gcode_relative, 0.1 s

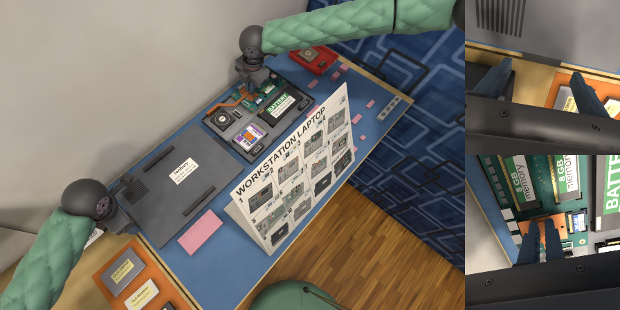R 793 -469 55, 1 1 -100, -100 0 -1, 9. L 730 114 68, 0 0 -100, -100 0 0, 80. Base. Camera 401 -6 793, 31 -29 -90, -71 -70 -2

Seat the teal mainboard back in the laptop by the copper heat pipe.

T1 G91 G1 X0.3 Y0.0 Z-3.8 A0.3 B0.0 C0.0 S0.5
